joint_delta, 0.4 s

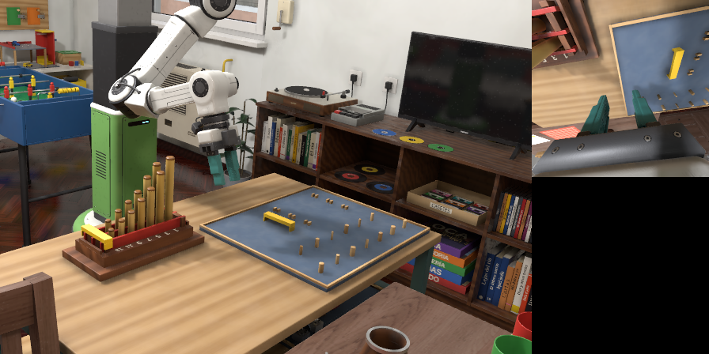R joints 110 43 -100 127 42 -91 11, 685 -258 169, 35 1 -94, -3 100 0, 42. Torso joints 541. Base. Camera 1621 -1225 658, -61 72 -33, 74 66 8

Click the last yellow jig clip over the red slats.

R557418323548333544553500
